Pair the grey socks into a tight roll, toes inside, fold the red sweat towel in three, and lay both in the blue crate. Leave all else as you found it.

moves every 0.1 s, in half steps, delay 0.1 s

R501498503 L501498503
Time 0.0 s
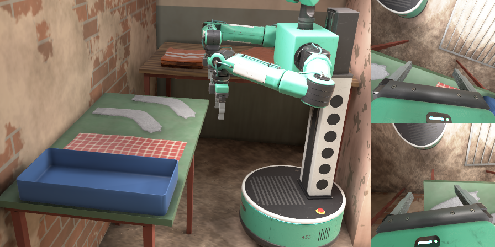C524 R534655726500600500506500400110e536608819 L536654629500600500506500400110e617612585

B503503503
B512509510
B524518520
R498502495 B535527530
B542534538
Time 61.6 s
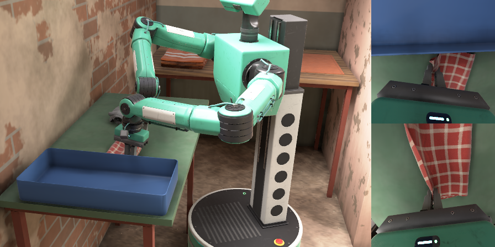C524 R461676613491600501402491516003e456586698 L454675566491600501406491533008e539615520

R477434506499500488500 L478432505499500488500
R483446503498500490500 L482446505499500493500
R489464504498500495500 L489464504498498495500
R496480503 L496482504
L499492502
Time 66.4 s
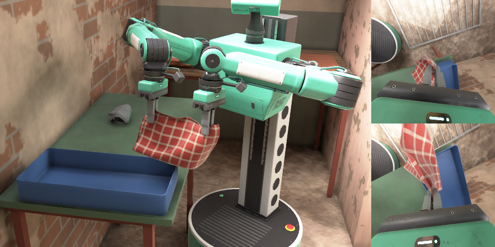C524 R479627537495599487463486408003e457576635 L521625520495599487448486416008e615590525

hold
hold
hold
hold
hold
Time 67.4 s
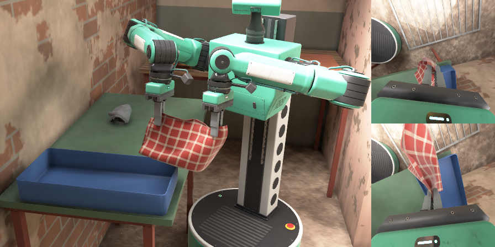C524 R482627534495599486467485407003e458576631 L525625519495599486451486414008e618590527

R419500484490492502500 L423502498490492502500
R409500482489490504500 L412502497489490504500
R409500482489488504500 L410500498489488504500
R409500482489488504500 L411500498487488503500
R409500482487490503500 L412500497487490503500
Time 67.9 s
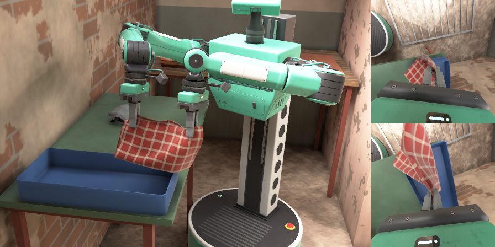C524 R462627530495597478474478406003e453580634 L505626518495598479458479412008e600588529

R407500481487490503500 L412500497487490505500
R409500482489490504500 L415502496487490505500
R419506478489490504500 L423508493489492504500
R434516476489492504500 L437516487489492504500
R459534471489496504500 L460532478489496504500
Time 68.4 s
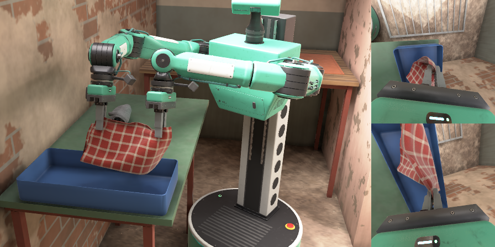C524 R438628525495595469484468407003e450587635 L483627517495595469467469411008e578588536

R480548468489498504500 L481548471489498504500
R495556464490500502500 L495558466490500502500
R499558466490500502500 L499560466490500502500
R499560470492500503500 L499560470493500501500
R498558481495500502500 L498560481
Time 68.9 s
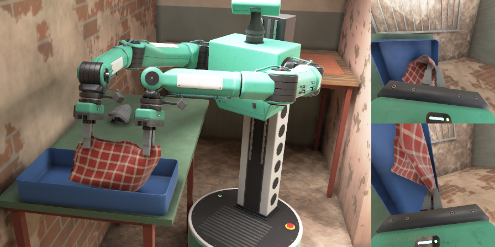C524 R432641516494592461486460409003e451596630 L476640509494592460469460413008e573594537

R502558501500500500500 L501556503502500501500
R505556522507500499500 L505556522507500499500
R505554538512500499500 L506554537512500499500
R507554544514500498500 L507554544514500498500e496526498
R506554546517500497500 L506552546517500497500
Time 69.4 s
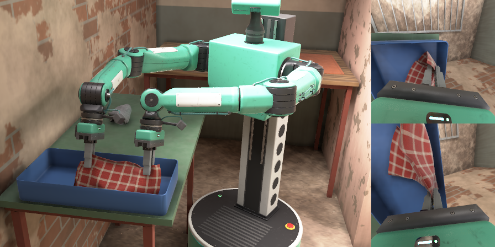C524 R432655516494592462487461409003e449603630 L476654509494592462469462413008e573602536

R507548544520500496500 L507548544521500497500
R506544546524500496500 L508544546526500497500
R506540546529500496500 L509540545529500496500
R508536546529500496500 L506536546529500496500
R506532546526500497500 L507532544526500497500
